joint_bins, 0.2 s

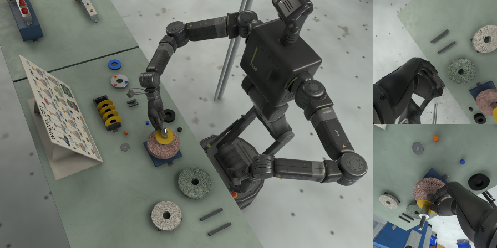R joints 66 33 -74 79 98 -64 122, 523 -40 986, -3 96 -29, 6 -29 -96, 0, tips 15 41 125, 24 54 125, 6 53 126, -10 43 56, -22 42 51. L joints 84 78 -87 111 96 -78 125, 393 320 1046, 8 -75 -65, 1 -65 76, 43, tips 15 -18 125, 21 -76 125, 4 -76 125, -12 -77 122, -28 -79 109. Torso joints 392. Base. Camera 965 696 2294, -35 -45 -82, -87 48 11

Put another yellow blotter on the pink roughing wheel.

134 122 119 128 114 122 140 0 128 128 128 128 128 128 128 128 128 128 128 128 128 128 128 128 128 128 128 128 128 128 115 128 128 128 128 128 128 128 128 128 128 128 128 128 128 128 128 128 128 128
